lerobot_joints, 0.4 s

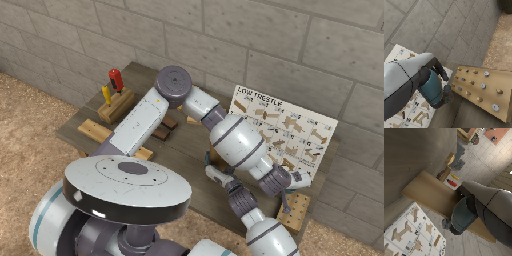R joints 51 41 -50 128 19 -18 -66, 635 44 127, 95 31 -1, -31 95 -2, 25, tips 21 28 150, 30 80 151, 7 67 151. L joints 130 1 -116 105 45 -65 82, 647 -254 76, 22 16 -96, -80 59 -8, 5, tips 24 -39 133, 27 -74 135, 8 -55 92. Torso joints 408. Base. Camera -73 -300 1222, 53 36 -77, 51 -86 -4
{"right_j1.pos": 51.0, "right_j2.pos": 41.4, "right_j3.pos": -49.6, "right_j4.pos": 128.4, "right_j5.pos": 18.8, "right_j6.pos": -17.5, "right_j7.pos": -66.0, "right_grip.pos": 21, "right_thumb_x.pos": 21.2, "right_thumb_y.pos": 28.3, "right_thumb_z.pos": 149.9, "right_index_x.pos": 29.7, "right_index_y.pos": 79.9, "right_index_z.pos": 150.6, "right_middle_x.pos": 6.6, "right_middle_y.pos": 66.7, "right_middle_z.pos": 151.4, "left_j1.pos": 130.4, "left_j2.pos": 1.4, "left_j3.pos": -115.7, "left_j4.pos": 105.1, "left_j5.pos": 45.2, "left_j6.pos": -64.8, "left_j7.pos": 82.0, "left_grip.pos": 4, "left_thumb_x.pos": 24.2, "left_thumb_y.pos": -39.4, "left_thumb_z.pos": 132.6, "left_index_x.pos": 26.8, "left_index_y.pos": -74.2, "left_index_z.pos": 134.6, "left_middle_x.pos": 8.4, "left_middle_y.pos": -54.6, "left_middle_z.pos": 92.0, "t1.pos": 407.7, "forward.pos": 0.0, "left.pos": 0.0, "turn_left.pos": 0.0}

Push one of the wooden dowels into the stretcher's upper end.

{"right_j1.pos": 50.7, "right_j2.pos": 41.2, "right_j3.pos": -49.4, "right_j4.pos": 128.3, "right_j5.pos": 18.5, "right_j6.pos": -17.4, "right_j7.pos": -66.0, "right_grip.pos": 8, "right_thumb_x.pos": 26.4, "right_thumb_y.pos": 70.4, "right_thumb_z.pos": 135.8, "right_index_x.pos": 29.2, "right_index_y.pos": 63.9, "right_index_z.pos": 146.7, "right_middle_x.pos": 6.9, "right_middle_y.pos": 57.4, "right_middle_z.pos": 148.0, "left_j1.pos": 128.7, "left_j2.pos": 1.3, "left_j3.pos": -116.4, "left_j4.pos": 104.0, "left_j5.pos": 43.5, "left_j6.pos": -64.4, "left_j7.pos": 82.2, "left_grip.pos": 3, "left_thumb_x.pos": 24.3, "left_thumb_y.pos": -40.9, "left_thumb_z.pos": 133.8, "left_index_x.pos": 27.1, "left_index_y.pos": -75.3, "left_index_z.pos": 135.6, "left_middle_x.pos": 8.4, "left_middle_y.pos": -54.5, "left_middle_z.pos": 92.7, "t1.pos": 407.6, "forward.pos": 0.0, "left.pos": 0.1, "turn_left.pos": 0.0}
